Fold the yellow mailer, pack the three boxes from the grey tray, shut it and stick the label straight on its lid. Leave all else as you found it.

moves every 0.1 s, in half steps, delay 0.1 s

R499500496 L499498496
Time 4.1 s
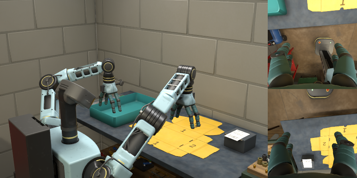C518 R555647596500600500440500580112t519434631i519566631m481566631r481434631e515621538 L467652657500600500560500420111t519566631i519434631m481434631r481566631e395620647

R499498496 L499496496
R499490496e501494504 L499490498e503490501
R499480496e501482502 L499480498e503480501
R499470496e501470502 L499468498e503468501
R499458496e501460502 L499458496e503458501
R499448496e501452502 L499448496e504448500
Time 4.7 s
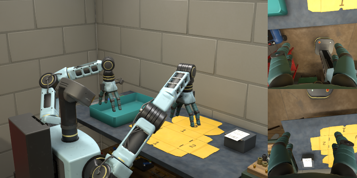C518 R555644596500600500440500580112t519434631i519566631m481566631r481434631e515617538 L467649657500600500560500420111t519566631i519434631m481434631r481566631e395615647

R499438496e499450509 L500438496e504442499
R499430496e497456519 L500428496e507438497
R499430496e497456519 L500428496e507438497
R499436496e498452512 L499434498e506440498
R499442496e500448504 L499440498e504442499
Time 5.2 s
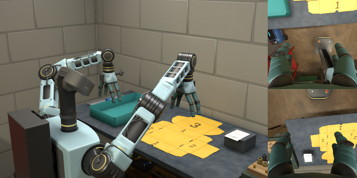C518 R555629596500600500440500580112t519434631i519566631m481566631r481434631e514607540 L467634657500600500560500420111t519566631i519434631m481434631r481566631e395603647

R498442494e500446504 L499442498e502442499
R498442494e500448504 L499440496e504442499
R498444494e501448502 L499442496e503444501
R499444496e500450506 L499442496e504444500
R499446496e503446501 L499444498e503444501
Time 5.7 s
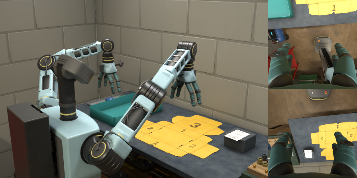C518 R555619596500600500440500580112t519434631i519566631m481566631r481434631e514595540 L467624657500600500560500420111t519566631i519434631m481434631r481566631e395592647

R499444496e501446502 L499442498e503442501
R498442494e501446504 L499440496e504442500
R498442494e501446502 L499442496e504444500
R498442494e500448504 L499442496e504444500
R499446496e502446499 L499446496e503444501
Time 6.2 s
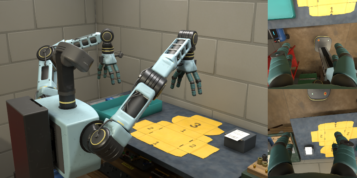C518 R555607596500600500440500580112t519434631i519566631m481566631r481434631e514584540 L467612657500600500560500420111t519566631i519434631m481434631r481566631e395580647

R499442496e500446504 L500442496e504442500
R499444496e501444502 L500442496e504440500
R498440494e500444504 L500438496e504440500
R498442494e501446502 L499440496e504440499
R498442494e501446502 L499440496e504442499
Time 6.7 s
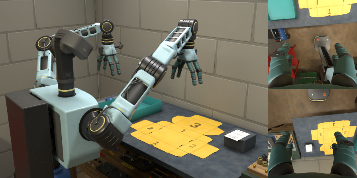C518 R555596596500600500440500580112t519434631i519566631m481566631r481434631e514572540 L467601657500600500560500420111t519566631i519434631m481434631r481566631e395568647

R498444494e501446502 L499442498e504442500
R498444494e501446502 L499442498e504444500
R498444494e501448502 L499444498e504444500
R499450496e503446497 L499448496e503446501
R499458496e506438487 L499456496e499448503
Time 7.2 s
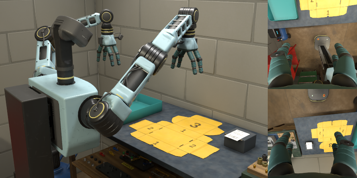C518 R555584596500600500440500580112t519434631i519566631m481566631r481434631e514560539 L467589657500600500560500420111t519566631i519434631m481434631r481566631e395557647

R498468494e506450487 L499466496e501458502
R498478494e504470494 L500478496e503474501
Re502490499
hold
hold
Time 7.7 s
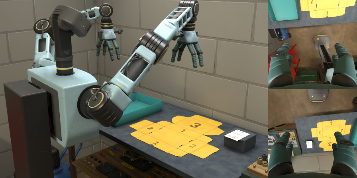C518 R555579596500600500440500580112t519434631i519566631m481566631r481434631e515553537 L467584657500600500560500420111t519566631i519434631m481434631r481566631e395552647

hold
hold
B501500500
B507504503
B517512508
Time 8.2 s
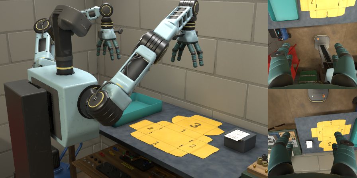C518 R556578597500600500439500579112t519434631i519566631m481566631r481434631e516553539 L467583658500600500561500421111t519566631i519434631m481434631r481566631e395552648

B528519513
B537525517
B541527519
B540527519
B535523516
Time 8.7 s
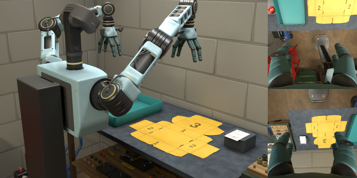C518 R560580629500600499435500576112t519434631i519566631m481566631r481434631e523554567 L468585685500600499566500424111t519566631i519434631m481434631r481566631e395551668

B526517512
B514509506
hold
hold
hold
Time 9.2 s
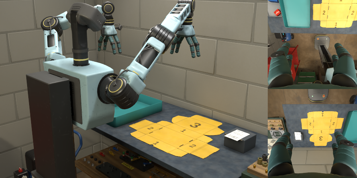C518 R560578638500600500433500574112t519434631i519566631m481566631r481434631e525552576 L466583691500600500567500426111t519566631i519434631m481434631r481566631e395551675

hold
hold
hold
hold
L496496491
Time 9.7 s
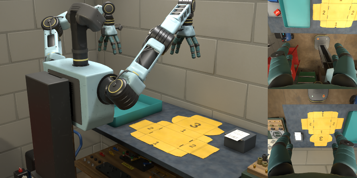C518 R560579640500600500433500574112t519434631i519566631m481566631r481434631e525553577 L467584693500600500567500426111t519566631i519434631m481434631r481566631e395551675

hold
hold
hold
hold
L502500499500502500500
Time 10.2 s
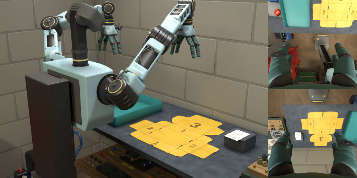C518 R560579639500600500433500574112t519434631i519566631m481566631r481434631e525553577 L467584692500600500567500426111t519566631i519434631m481434631r481566631e395552676

L513506506503508497500
L534520521510520492500
L563540544516538487500
L592562567526556483500e547530531
L617582586535576479500e560544541
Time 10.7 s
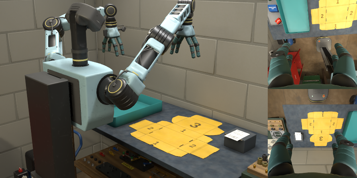C518 R560579639500600500433500574112t519434631i519566631m481566631r481434631e525553577 L477591700508599508549503413111t519566631i519434631m481434631r481566631e399554678

L639600599546594479500e566560547
L653616606556612479500e571574549
L660628603567624484500e573590546
L659638595576632486500e567606544
L651646581585636492500e561618538
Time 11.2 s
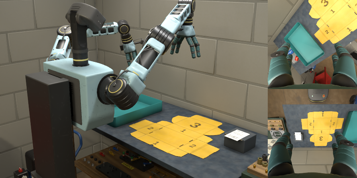C518 R560579639500600500433500574112t519434631i519566631m481566631r481434631e525553577 L509615722534589530475539411111t519566631i519434631m481434631r481566631e414568687

L637648561590634494500e554626532
L618648541592628497500e541628522
L596642519591618500500e529626514
L574630502585604502500e523616504
L554614489576588502500e513602499
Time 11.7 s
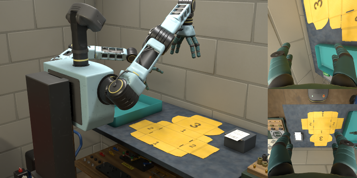C518 R560579639500600500433500574112t519434631i519566631m481566631r481434631e525553577 L530641730561570537430569483111t519566631i519434631m481434631r481566631e422592692

L536594483564570502500e511586496
L521570483548550500500e507564495
L509544485530530501500e505542496
L504522490
L501508493506506500500
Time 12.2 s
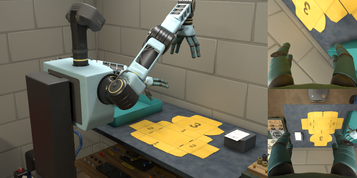C518 R560579639500600500433500574112t519434631i519566631m481566631r481434631e525553577 L536655727572560535431566529111t519566631i519434631m481434631r481566631e423604691

hold
hold
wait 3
L498496494
hold
L498496494
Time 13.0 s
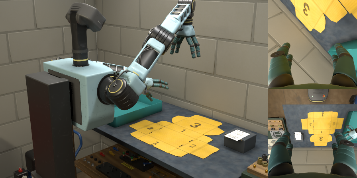C518 R560579639500600500433500574112t519434631i519566631m481566631r481434631e525553577 L536655727573560534431566530111t519566631i519434631m481434631r481566631e423604691

hold
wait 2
R497508503505494502500
R496522523514482507500
R492542549525468514500
R486560577541454520500
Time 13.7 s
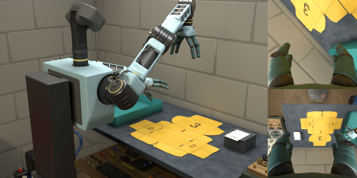C518 R560580641498600504429496570112t519434631i519566631m481566631r481434631e526554577 L536655727573560534431566530111t519566631i519434631m481434631r481566631e423604691

R477572602557442524500e537536500
R468574623576436528500e542544498
R461568639593436527500e547554494
R464552646609446525500e554564489
R477534647622464518500e559572485
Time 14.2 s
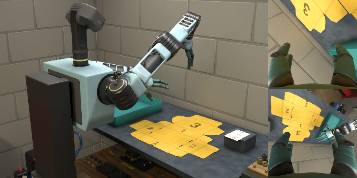C518 R553594666471587541412459526112t519434631i519566631m481566631r481434631e534563576 L536655727573560534431566530111t519566631i519434631m481434631r481566631e423604691

R505518636627488511500e562580477
R543512616622516503500e560586472
R585518587608544495500e557592464
R624542551584570488500e551592462
R653578511552588483500e546594458
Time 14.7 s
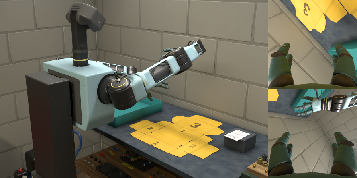C518 R558598693469530590413452486112t519434631i519566631m481566631r481434631e546579571 L536655727573560534431566530111t519566631i519434631m481434631r481566631e423604691

R661622472517596482500e540594454
R651660435485594484500e533590454
R626684406460584486500e525584455 Le504502499
R592698385439568492500e518574454
R556696376428550499500e513562462
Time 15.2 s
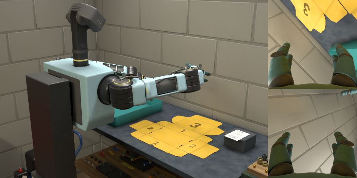C518 R589624685530526592414465538112t519434631i519566631m481566631r481434631e553596561 L536655727573560534431566530111t519566631i519434631m481434631r481566631e422604691

R523680376426534504500e508552467
R501652385432522508500e505542470
R487618404442512511500e503534480
R483582427456506509500e501524487
R486548456473502507500
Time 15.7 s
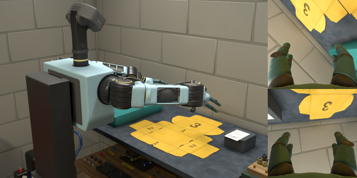C518 R594656663545562564426487566112t519434631i519566631m481566631r481434631e554604554 L536655727573560534431566530111t519566631i519434631m481434631r481566631e422604691

R492524475
hold
R498502494
hold
hold
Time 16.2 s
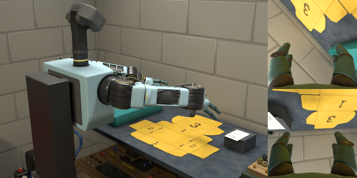C518 R593661659544569558426491567112t519434631i519566631m481566631r481434631e554605553 L536655727573560534431566530111t519566631i519434631m481434631r481566631e423604691

hold
hold
R497498497
R496496495
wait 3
R498528501t500504500i500495500m500495500r500505500 L500536500t500495500i500505500m500505500r500495500
R499556503t500512500i500488500m500488500r500512500 L501574502t500488500i500512500m500512500r500488500
